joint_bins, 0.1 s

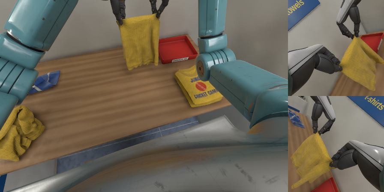R joints 60 16 -3 95 40 -102 -13, 591 -225 322, 15 9 -98, 84 52 17, 0, tips 17 36 126, 22 52 126, 8 50 125. L joints 82 0 -54 77 40 -79 29, 592 -83 321, 15 -9 -98, -84 52 -17, 0, tips 17 -36 126, 22 -52 126, 7 -51 126. Torso joints 328. Base. Head -18 61. Camera 123 -20 565, 45 -15 -88, -31 -95 0

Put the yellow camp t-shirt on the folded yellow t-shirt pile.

127 129 129 129 129 128 128 0 128 128 128 128 128 128 128 128 128 128 127 128 128 128 128 129 0 128 128 128 128 128 128 128 128 128 128 125 123 128 128 128
